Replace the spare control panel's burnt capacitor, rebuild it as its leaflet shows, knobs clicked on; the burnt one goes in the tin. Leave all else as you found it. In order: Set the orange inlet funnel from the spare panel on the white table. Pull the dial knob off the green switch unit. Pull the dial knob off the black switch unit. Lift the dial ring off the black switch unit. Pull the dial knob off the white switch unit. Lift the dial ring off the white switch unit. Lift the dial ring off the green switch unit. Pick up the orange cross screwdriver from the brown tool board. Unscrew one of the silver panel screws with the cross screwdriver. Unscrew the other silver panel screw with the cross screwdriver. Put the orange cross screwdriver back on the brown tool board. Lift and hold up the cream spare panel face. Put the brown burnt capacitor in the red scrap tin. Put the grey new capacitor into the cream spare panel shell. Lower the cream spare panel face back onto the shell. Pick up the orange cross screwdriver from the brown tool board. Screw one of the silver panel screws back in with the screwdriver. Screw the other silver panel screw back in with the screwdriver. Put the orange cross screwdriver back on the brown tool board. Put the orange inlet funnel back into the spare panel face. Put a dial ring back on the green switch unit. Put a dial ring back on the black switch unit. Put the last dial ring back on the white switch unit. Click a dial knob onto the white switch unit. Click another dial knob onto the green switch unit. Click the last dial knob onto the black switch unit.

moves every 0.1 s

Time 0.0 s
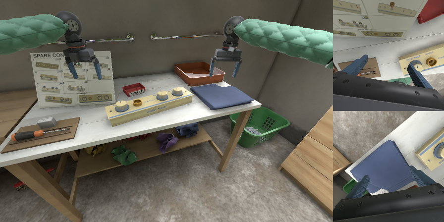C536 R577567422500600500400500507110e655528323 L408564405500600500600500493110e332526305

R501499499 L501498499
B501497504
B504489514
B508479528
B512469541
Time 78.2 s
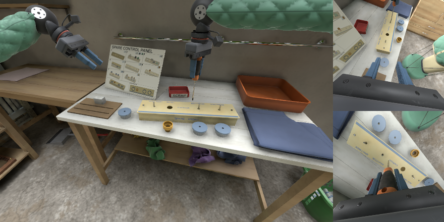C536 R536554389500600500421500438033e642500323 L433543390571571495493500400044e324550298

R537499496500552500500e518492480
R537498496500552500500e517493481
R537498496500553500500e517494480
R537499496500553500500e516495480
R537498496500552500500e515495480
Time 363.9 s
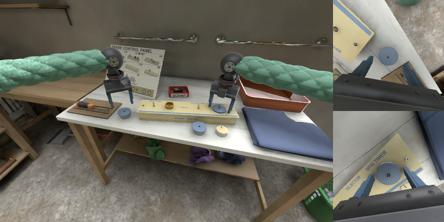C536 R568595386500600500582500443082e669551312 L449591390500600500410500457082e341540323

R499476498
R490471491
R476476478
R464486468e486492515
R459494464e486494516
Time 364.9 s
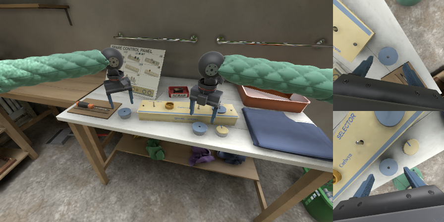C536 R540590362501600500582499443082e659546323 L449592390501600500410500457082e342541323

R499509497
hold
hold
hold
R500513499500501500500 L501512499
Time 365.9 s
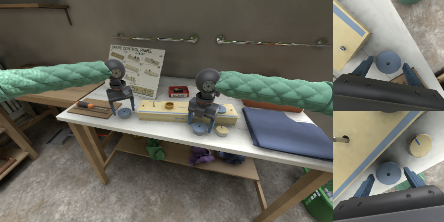C536 R540603361500600500582500442082e659554323 L449603390500600500410500457082e341545323

hold
hold
R500499500500500500460 L501499500500500501460
R500499500500500500460 L501499500500500501460
R501499499500500500460 L501498499500500500460
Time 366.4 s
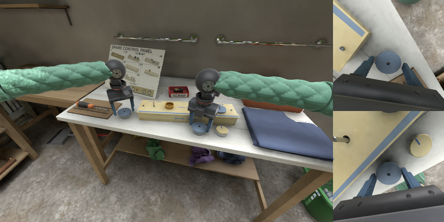C536 R540603362500600500582500442066e659554323 L449603390500600500410500457068e342545323

R501499499500500500460 L500498498500500500460
R501499499501500500490 L500498499500500500490
R501498499501500500490 L501498499500500500490
R501496499500500500490 L501495499500500500490
R500486499e498494502 L501481499
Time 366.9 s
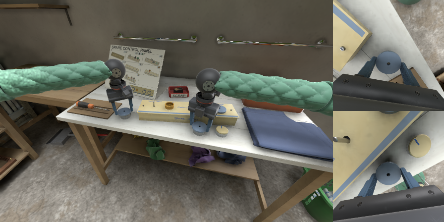C536 R540602361500600500582500442066e659554323 L449602390500600499410500457066e341545323

R500473500e498487502 L503466499
R500460505e495483504 L515456497
R500458513e493484506 L529459495
R498471528e487489511 L546474495e533485531
R497489540e483498515 L557493493e539491536
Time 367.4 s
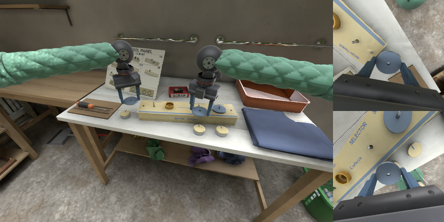C536 R539585371500600500582500443066e657545325 L463585388500600500410500457066e349537331

R497498539e484502515 L562500493e545493538
R498500528e488503511 L560500492e544496535
R498499514 L553498491e540498530
L541498493e533499523
L523498496
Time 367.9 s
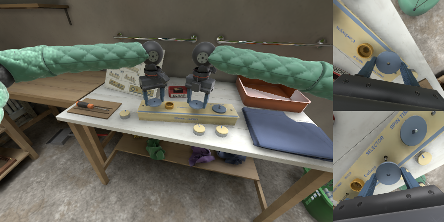C536 R538585381500600500582500442066e651544329 L490585385500600500410499457066e369533346

R500499499
L500499499
hold
hold
hold
R508499509 L493499511
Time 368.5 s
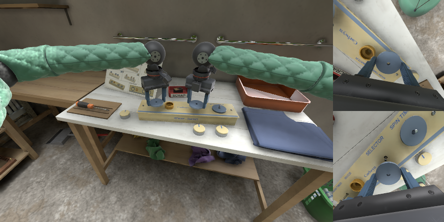C536 R538586381500600500582500442066e652545329 L491585385500600500410500457066e371533347

R514500519 L487500523501500500500
R512504517 L489504521
R507507510 L493507512
R504509504 L497509505
R501511500 L499511500
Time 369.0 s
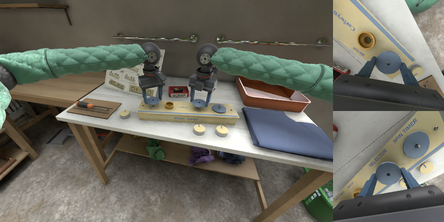C536 R543589388500600500582500443066e653547328 L486589393500600500410500457066e369536346

R500515498 L500515499
R500516499 L500517499e502509503
R500510500 L500510499
hold
L500498499
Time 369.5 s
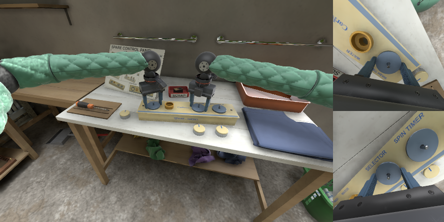C536 R543595388500600500582500442066e653550328 L486595393500600500410500457066e369538346

hold
R500499499500500500516 L500499499500500500516
hold
hold
hold
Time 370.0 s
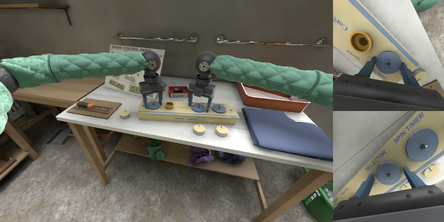C536 R543595388500600500582500442082e653550328 L486595393500600500410500457066e369538347

hold
hold
hold
hold
R500496499 L500496499
R500483498e499493501 L499482499
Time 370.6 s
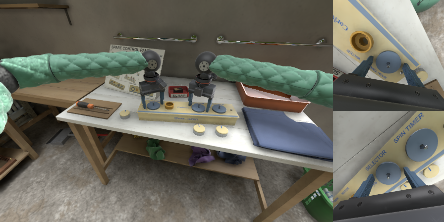C536 R543594388500600500582500442082e653550328 L486594393500600500410500457082e369538346

R503470494e500486499 L494470499
R515471479 L475472496
R527482463 L454482494
R534490455 L442491494e459505469
R535497453 L440498494e460507467
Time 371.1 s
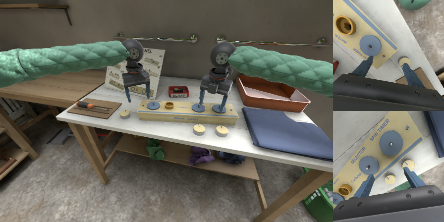C536 R555584372500600501582500442082e664546317 L466584391500600501410501457082e356535336

R533510456 L443510495e463513468
R528522462 L452520496e472516474
R519529475 L469528498e481516483
R508528490 L488528498
R503518497 L497519499
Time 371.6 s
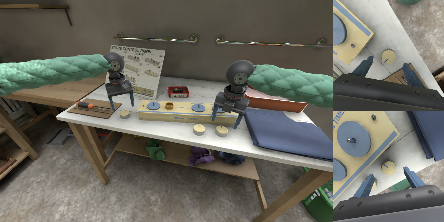C536 R565597360500600500582500442082e676551302 L449597390500600500410500457082e342542324

hold
hold
hold
hold
R500499500
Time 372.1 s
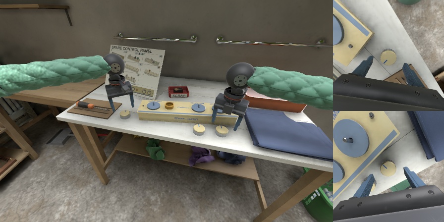C536 R565597359500600500582500442082e677552302 L449597390500600500410500457082e341543323

hold
R500499500
R500499500
hold
hold
R500513499500500500490 L500513499500501500490
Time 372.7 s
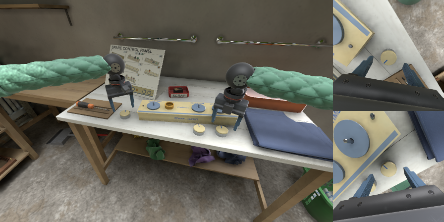C536 R565598360500600500582500442082e677552302 L449597390500600500410500457082e341543323

R500526499 L500526499
R500527499500499500500e498512502 L500528499
R500518499e498507502 L500518499
R500509498 L500509499
L500501499
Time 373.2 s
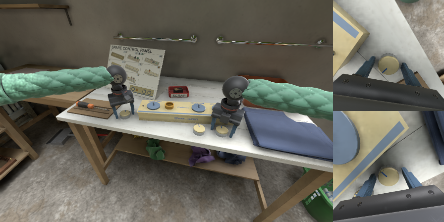C536 R565608359500600500582500443072e677557302 L449608390500600500409500458072e341548324

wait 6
R500498498
hold
hold
R500499499
hold
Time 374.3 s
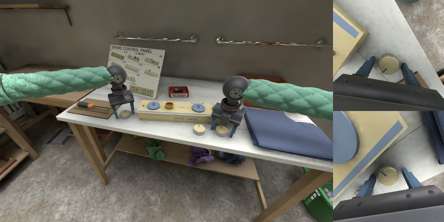C536 R565608359500600500582500443072e677557302 L449608390500600500409500458072e341548324

R500499499500500500460 L500499499500500500460
R500499499500500500460 L500499499500500500460
R500499499500500500460 L500499499500500500460
R500499499500500500460 L500498499500500500460
R500499499500500500490 L500498499500500500490
R500499499500500500490 L500498499500500500490
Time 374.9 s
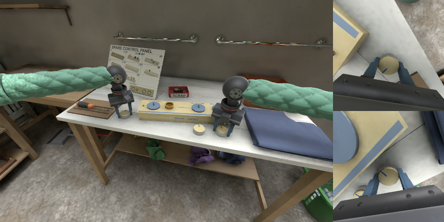C536 R565608359500600500582500443050e677557302 L449608390500600500409500458050e341548324

R500496499500500500490 L500496499500500500490
R500481499 L500484499
R500464500 L501469499e504487503
R500450502 L501455499e506482504
R500447508 L505450499e506482505
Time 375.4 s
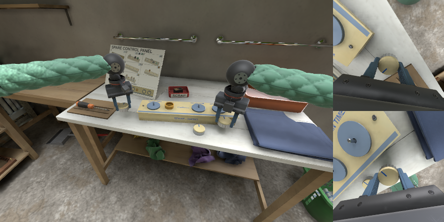C536 R565592360500600500582500443050e676551302 L449594390500600500409500458050e341543323

R498461527500501500500 L520459498e517484516
R497480545500502500500 L538473497e528487527
R498495548500502500500 L550489496e534493533
R499499539501502500500 L555495495500501500500e539494535
R500500519 L555498494e541495534
